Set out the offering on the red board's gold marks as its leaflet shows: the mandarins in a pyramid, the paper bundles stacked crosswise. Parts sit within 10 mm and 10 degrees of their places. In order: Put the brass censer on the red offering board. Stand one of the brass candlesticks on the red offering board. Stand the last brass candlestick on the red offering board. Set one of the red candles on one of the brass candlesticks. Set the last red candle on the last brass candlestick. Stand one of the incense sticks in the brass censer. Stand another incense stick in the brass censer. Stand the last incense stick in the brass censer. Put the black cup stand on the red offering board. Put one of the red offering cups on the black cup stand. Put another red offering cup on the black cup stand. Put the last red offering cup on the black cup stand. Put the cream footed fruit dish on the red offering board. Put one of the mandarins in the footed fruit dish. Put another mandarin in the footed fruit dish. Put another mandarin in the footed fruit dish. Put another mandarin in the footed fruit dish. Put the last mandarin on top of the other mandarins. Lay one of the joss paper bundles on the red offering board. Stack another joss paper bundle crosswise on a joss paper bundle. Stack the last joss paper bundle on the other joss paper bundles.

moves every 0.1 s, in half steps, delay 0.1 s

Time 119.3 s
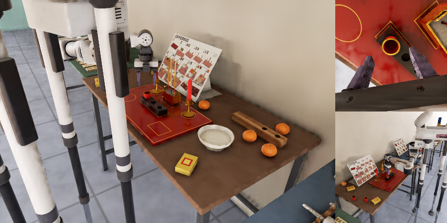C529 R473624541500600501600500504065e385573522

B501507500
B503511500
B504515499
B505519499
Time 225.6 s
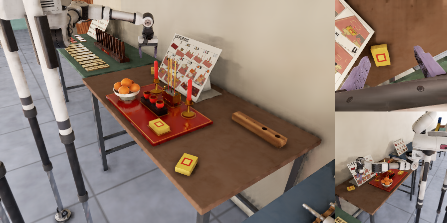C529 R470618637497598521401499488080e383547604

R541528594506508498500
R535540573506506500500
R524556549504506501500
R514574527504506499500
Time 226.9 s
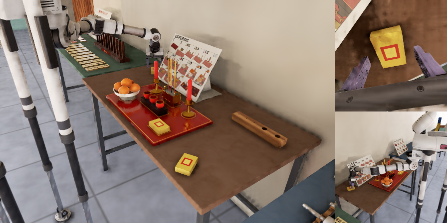C529 R478642658499597526400500495080e401564602

R501540510500502500460
R500532508500500500460
R499518504500500500460
R500508500500500500460
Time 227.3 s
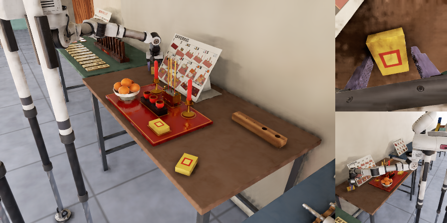C529 R478649660499597526400500495063e404568601

R498502501500500500490
R500502500500500500490
R500502500500500500490
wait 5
R500484500
R500462500
R500430500502502499500e481468507
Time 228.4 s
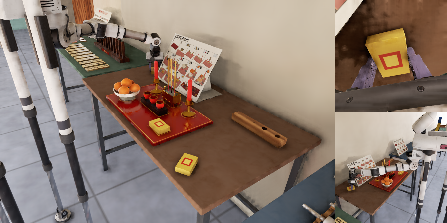C529 R478649660499597525400500496054e404568601

R501408496500504500500
R499394488500510500500
R498394478500514500500
R493402460500514500500
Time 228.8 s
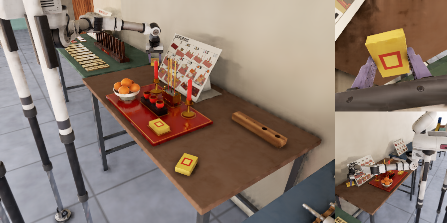C529 R478632659500597526400500499054e399559603

R493412444498514501500
R490426428498514501500
R489442416498514501500
R486460404498514501500
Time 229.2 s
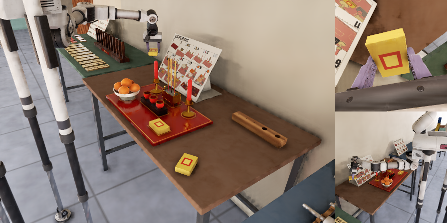C529 R476613648503596526400500510054e390547604

R486472398498516501500
R484484392498516501500
R486490390500516500500
R485494388498516501500
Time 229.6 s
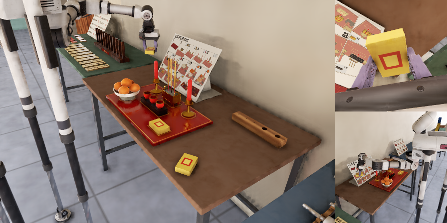C529 R473606628506596526402500521054e381540603

R485494388498514501500e482492497
R485494388498514501500
R485496388498516501500
R489494387498516501500
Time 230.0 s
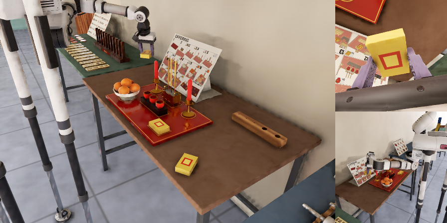C529 R469605604508596525405500531054e376537602

R493494386498516501500
R499494386498516501500
R503494387500516500500
R508494388500514500500
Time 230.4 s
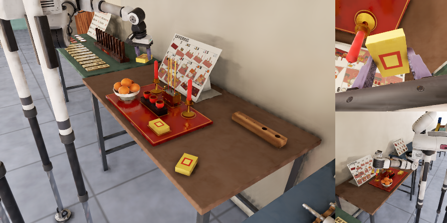C529 R467603581511597524409500542054e379534602

R510494389498514501500
R515494390498516501500
R519494389498516501500
R525492389500516500500
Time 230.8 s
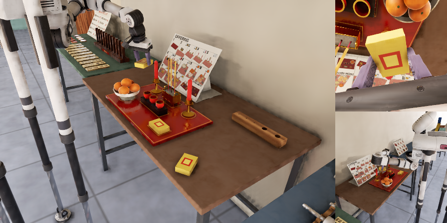C529 R469602557513597522415500552054e393531600

R529492390500516500500
R532492393499516498500
R532494393498516499500
R532494393498516501500
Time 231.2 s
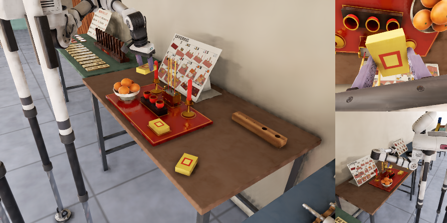C529 R475601534516596521421500561054e414529594

R532494393498516501500
R532496393500514500500
R532502393500514500500
R531514398500516500500e588518429
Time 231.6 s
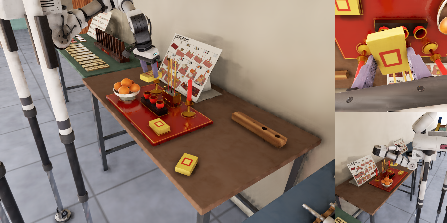C529 R481600511518597518428500570054e435528582

R529530405498516499500e577526433
R524548416498514499500e566530438
R520564430499514498500e557536443
R516582446500514500500
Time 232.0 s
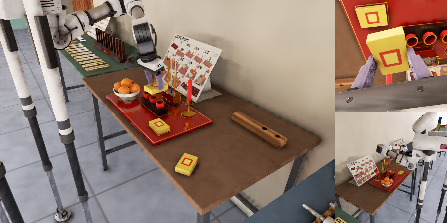C529 R487605491519597516436500577054e452532567

R512594461500514500500
R508602477498512501500
R503600489498510499500
R501580496
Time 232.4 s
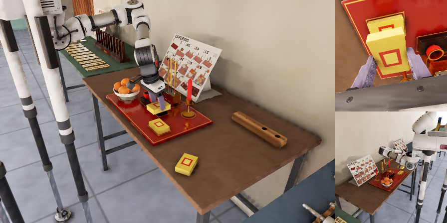C529 R490624482521597515444500583054e460542558

R500554500
R501526502500500500500
hold
hold
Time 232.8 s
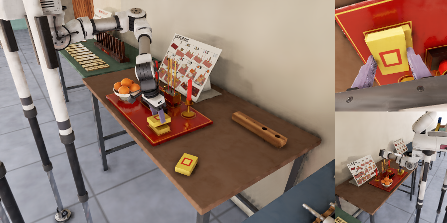C529 R490637482521597513446500584054e462549557

hold
R500508500
R500518500502502499518
R499516498
R500508500
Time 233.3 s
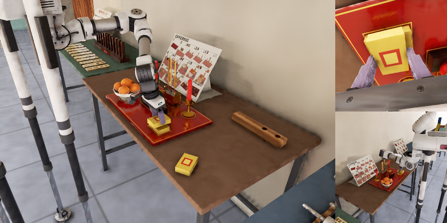C529 R490639482522597514446500584054e462550556

R500502500
hold
R500500500
hold
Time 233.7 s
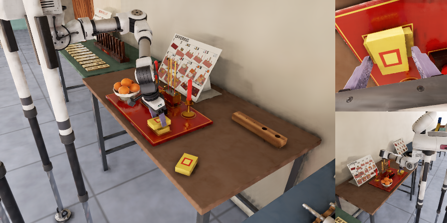C529 R490640481522597514446500584072e463551556

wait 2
R495482497
R493466491500498500508
R501462475498494501500
R514468453497488505500
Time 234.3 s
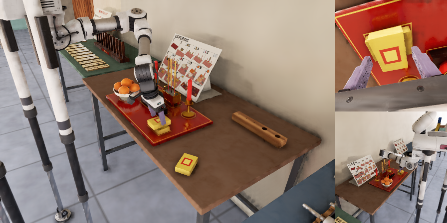C529 R489636481522597514446500584072e462549556

R530478429494480508500
R540490412492476508500
R546500404492474508500
R550504403490474509500
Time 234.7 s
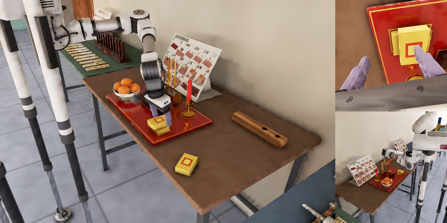C529 R495631467516598513436500577080e467550545

R550508403490474509500
R550512405490472507500
R551516402490472507500
R552520404487474506500
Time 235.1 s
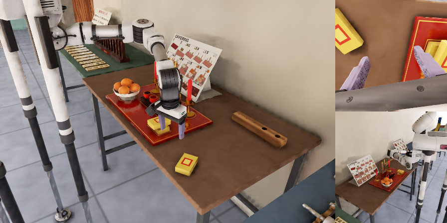C529 R505633447506599509422500563080e472557525

R548528412487476506500
R542534422488476503500
R530538446492484502500
R517534472496492499500
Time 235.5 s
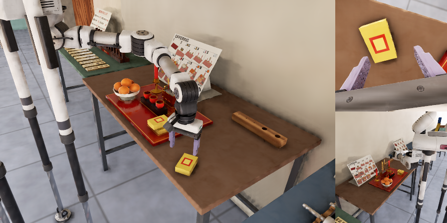C529 R514638428500600501412499547080e472564506

R506522492
R502508499499500498500
hold
hold
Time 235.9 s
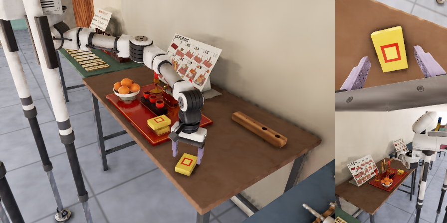C529 R516643424500600499410500544080e471567501

R500518500
R501534502500500500460
R500540500500500500460
R502532499500500500460
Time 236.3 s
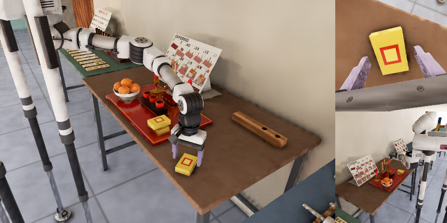C529 R516647425500600500410500544080e471569501

R500520500
R501508502500500500460
R500502500499500498490
R500502500500500500490
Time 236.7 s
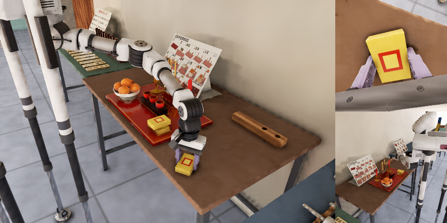C529 R516651425500600500410500544054e471572500

R500502500500500500490
hold
hold
hold
R500486500
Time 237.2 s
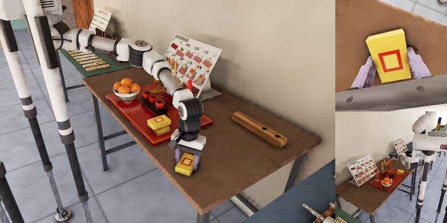C529 R516651425500600500410500544054e471571500

R499470502500498500500
R494454516500490500500
R484450533500482500500
R477452550500472500500
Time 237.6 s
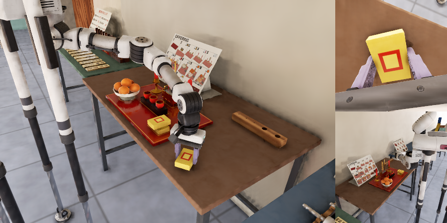C529 R515644427500600500408500540054e472569502

R469458561501466502500
R467466567501462502500
R466470570500462500500
R466472572500462500500e490490584
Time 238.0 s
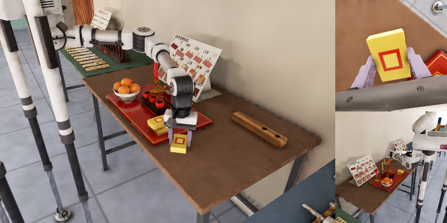C529 R509636440501600500401501516054e473562519

R466474572501462502500e485490585
R466478572501462502500
R464480572501462502500
R464478572501462502500
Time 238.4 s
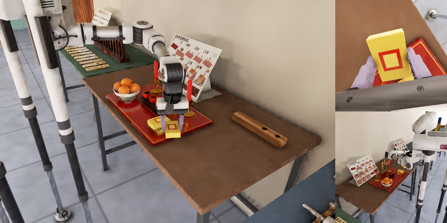C529 R502631455501600500401501488054e470559536

R464480572500462500500
R465484574500464500500
R465490574501464502500
R468500569501466502500
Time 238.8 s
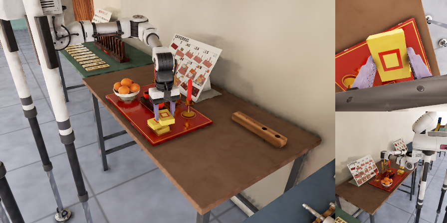C529 R495627471501600499407501462054e464556553

R471510560500470500500
R482524538500482500500
R492532517
R497524503501498502500
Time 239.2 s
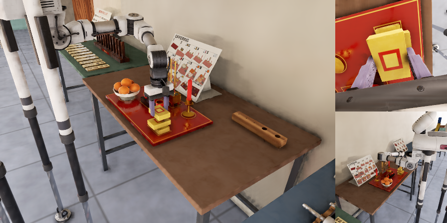C529 R490630481501600499416500446054e458556564

hold
hold
hold
R502506499
R502514499
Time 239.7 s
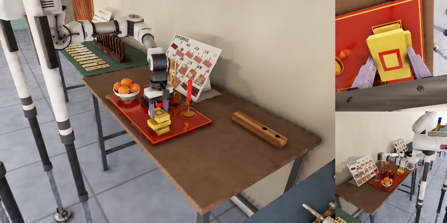C529 R490632481500600500416500446054e458557564

R500516500
R500514500500500500518
R500508500
R500504500
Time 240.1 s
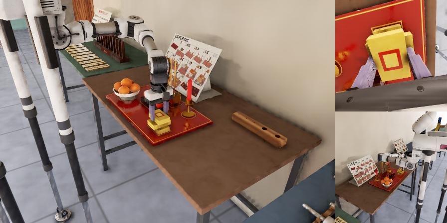C529 R490635481500600500416500446054e458559564

R500502500
hold
hold
hold
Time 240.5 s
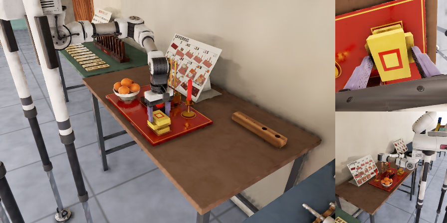C529 R490636481500600500416500446072e458559564

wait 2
R500484500
R498466501
R492442502
R483426505502500499528
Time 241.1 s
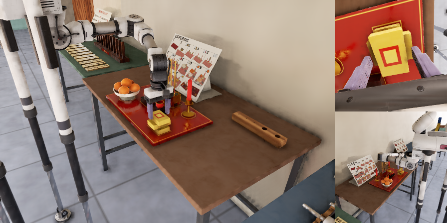C529 R490631481500600499416500446072e458557564

R469416509
R458416514
R454420515
R454428513
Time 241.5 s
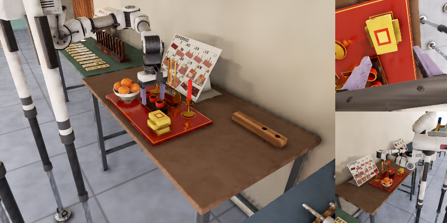C529 R483614484501600500416501446083e455548568

R461446511
R473466508
R487484504
hold
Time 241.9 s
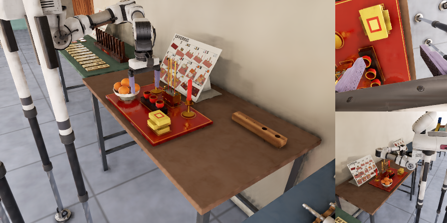C529 R476604486501600500416501446100e450541572

hold
hold
hold
hold
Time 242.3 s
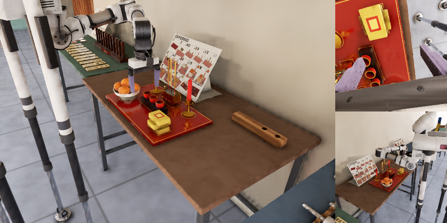C529 R475604486500600500416500446100e450541572

hold
hold
hold
hold
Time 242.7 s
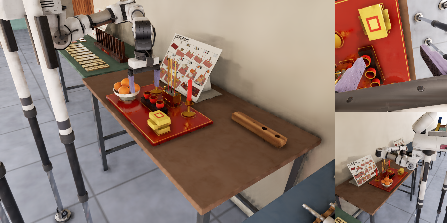C529 R475604486500600500416500446100e450541572

done
